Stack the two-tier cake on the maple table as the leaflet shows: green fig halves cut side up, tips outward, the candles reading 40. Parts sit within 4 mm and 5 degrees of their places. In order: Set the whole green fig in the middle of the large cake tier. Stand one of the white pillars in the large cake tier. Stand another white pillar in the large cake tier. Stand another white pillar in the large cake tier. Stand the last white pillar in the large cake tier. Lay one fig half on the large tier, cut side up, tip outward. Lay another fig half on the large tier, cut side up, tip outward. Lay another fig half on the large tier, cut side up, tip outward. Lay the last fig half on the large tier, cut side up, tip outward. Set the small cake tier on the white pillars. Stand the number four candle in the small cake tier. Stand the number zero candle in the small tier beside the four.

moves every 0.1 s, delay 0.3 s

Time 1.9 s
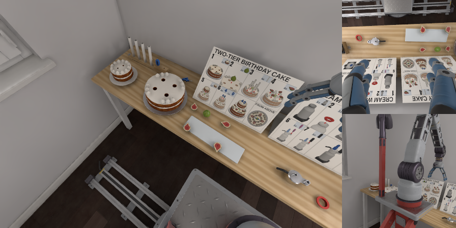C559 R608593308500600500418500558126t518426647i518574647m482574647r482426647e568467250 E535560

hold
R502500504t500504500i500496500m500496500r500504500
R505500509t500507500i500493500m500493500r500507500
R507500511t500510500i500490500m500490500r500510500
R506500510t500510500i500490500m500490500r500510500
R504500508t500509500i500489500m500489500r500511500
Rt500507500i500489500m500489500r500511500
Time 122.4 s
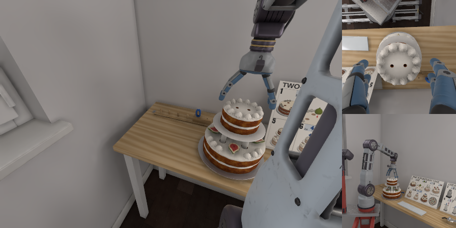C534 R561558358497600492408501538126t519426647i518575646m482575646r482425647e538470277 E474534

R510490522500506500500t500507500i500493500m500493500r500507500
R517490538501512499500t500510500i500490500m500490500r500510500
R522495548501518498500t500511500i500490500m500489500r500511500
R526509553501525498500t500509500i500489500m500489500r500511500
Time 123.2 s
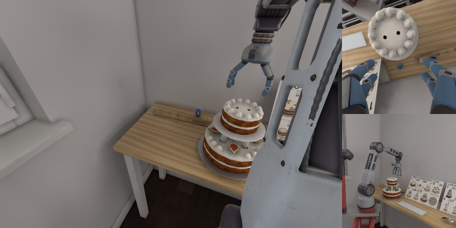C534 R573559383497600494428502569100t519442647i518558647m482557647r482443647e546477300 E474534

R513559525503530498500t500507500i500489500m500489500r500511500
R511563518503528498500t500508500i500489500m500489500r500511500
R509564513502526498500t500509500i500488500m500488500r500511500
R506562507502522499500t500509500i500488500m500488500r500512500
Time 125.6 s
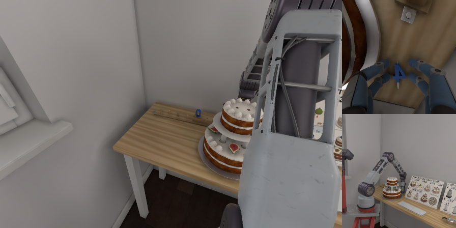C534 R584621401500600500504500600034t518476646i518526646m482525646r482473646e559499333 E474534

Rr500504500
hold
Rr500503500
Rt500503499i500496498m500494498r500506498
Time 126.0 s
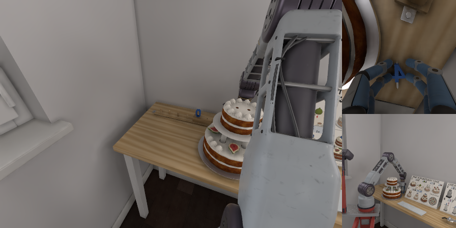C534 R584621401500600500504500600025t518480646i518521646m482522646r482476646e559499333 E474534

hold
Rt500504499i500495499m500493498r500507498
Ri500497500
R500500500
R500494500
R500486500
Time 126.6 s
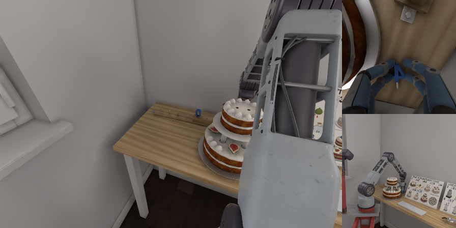C534 R584621401500600500504500600015t518484645i518515645m482521646r482477646e559499333 E474534

R500477500
R500470500
R500456500
R500443500500500501500
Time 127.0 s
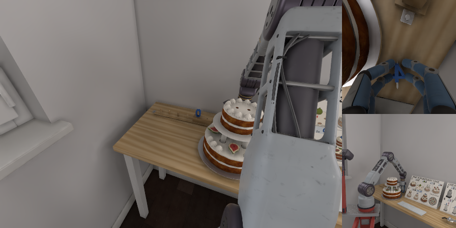C534 R584616400500600500504500600014t518485645i518514645m482521646r482478646e559496330 E474534

R500434499501501503500
R499433498501501504500
R499431496502501505500
R498432495502501507500
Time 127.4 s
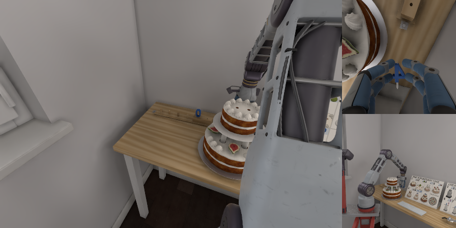C534 R584594400498600501505499600014t518485645i518514645m482521646r482478646e556489321 E474534

R497431493503502509500
R496433491504503512500
R494434486505504516500
R493438482506504521500
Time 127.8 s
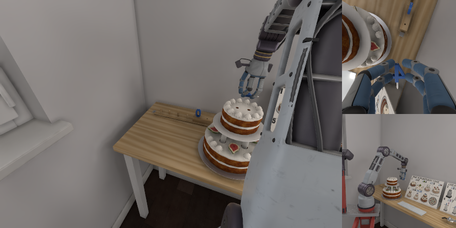C534 R583565398489599505507496600014t518485645i518514645m482521646r482478646e554483311 E474534

R490447477507505525500
R488460474508506529500
R486476472508506531500
R486490471508505531500
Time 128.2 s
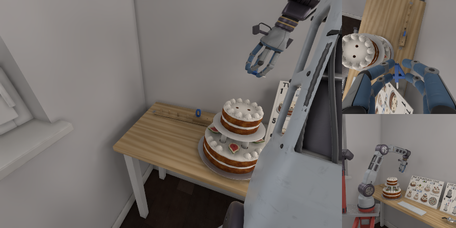C534 R578539391463592515515490598014t518485645i518514645m482521646r482478646e555478300 E474534

R485503470507505532500
R485512469506504532500
R484521469506503532500
R483527469506503531500
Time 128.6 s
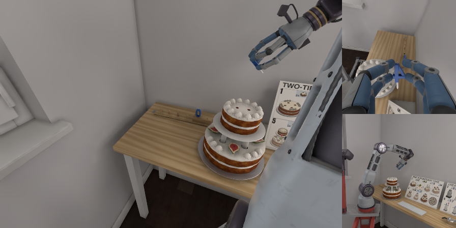C534 R571532379430565528527488595014t518485645i518514645m482521646r482478646e556475291 E474534

R483533470505502531500m500493498
R484535472504501530500
R487530478503500524500
R491522485503500516500
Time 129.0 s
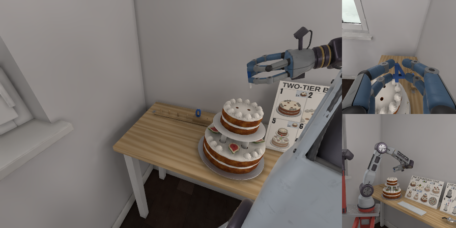C534 R564541367410526536536494593014t518485645i518514645m482521646r482478646e562476290 E474534

R495512493502500508500
hold
R500501499
R500500500499499500500
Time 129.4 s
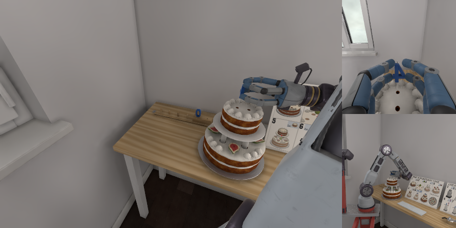C534 R560550360407500538538499593014t518485645i518514645m482521646r482478646e570481295 E474534

R500500500
hold
hold
R501505500501500499500
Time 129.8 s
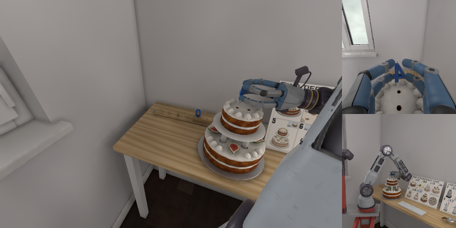C534 R560550360407500537537500593014t518485645i518514645m482521646r482478646e570481295 E474534

R501510501502500498500
R501512501
R500511500500500497500
R499506501496500489500
R497499501492500480500r500506499
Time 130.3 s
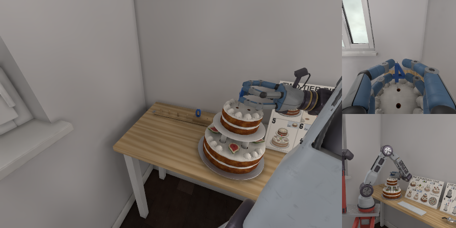C534 R560553360407501537537498593014t518485645i518514645m482521646r482478646e572482297 E474534

R495496502491496475500
R495497503491492474500
R496498504493489476500
R497498503495486479500t500499500
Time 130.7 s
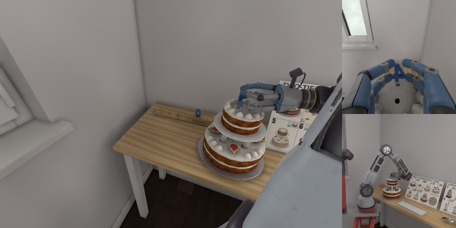C534 R559555361409521536536498593014t518485645i518514645m482521646r482478646e564478291 E474534

R497499503496483482500i500501500m500494498
R496499502498481483500t500496501i500505501m500498500r500504500
R495499502499480484500
R496499501500483488500i500504502m500498501r500505500
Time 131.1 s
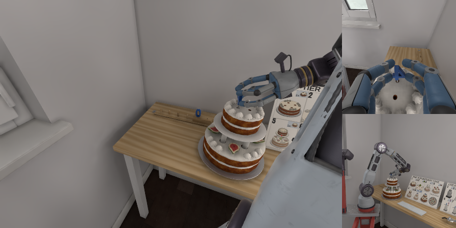C534 R558556361416552517518497598014t519484645i518514645m482521646r482477646e557475290 E474534

R498500501500491494500m500496500r500506499
hold
Rm500495499r500506499
Rm500494499r500507499
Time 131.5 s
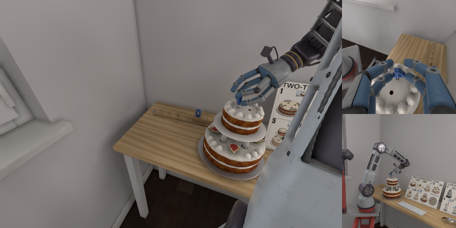C534 R556556361427568496492497600022t519481646i518519646m482522647r482478647e554476293 E474534

R500500500500497498500
R498500500501487492500m500493498r500507498
R496500501503478487500m500492498r500508498
R496500500504474486500m500492497
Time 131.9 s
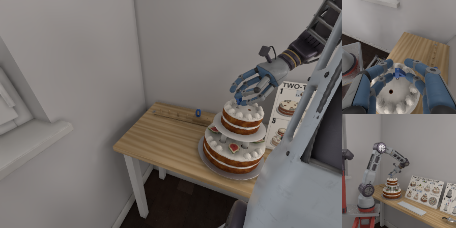C534 R556556361427569496491497600023t519481646i518520647m482522648r482479648e554476293 E474534

R497500499504475487500m500491497r500508497
R497500499505475489500r500509497
R497500499507475490500m500491497
R497501498508474490500m500490497
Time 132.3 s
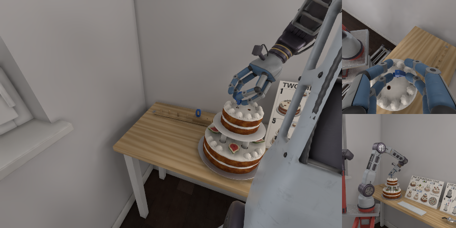C534 R556556361444580479461497592023t519481646i518519647m482522648r482479648e550475295 E474534

R497502497508474490500r500510496
R498503497508474492500m500490496
R499505497508474494500m500489496r500511496
R500506498505476497500
